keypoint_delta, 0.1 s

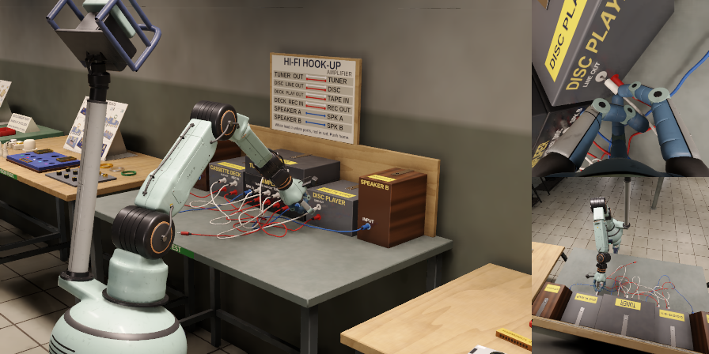R 148 677 2244, 56 72 40, -48 68 -56, 14, tips 0 29 102, 8 0 141, -8 0 141. Base. Camera 745, 0 24 97, 100 0 0

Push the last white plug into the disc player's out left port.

R501500503493510492507491508t500500500i486498492m513499493
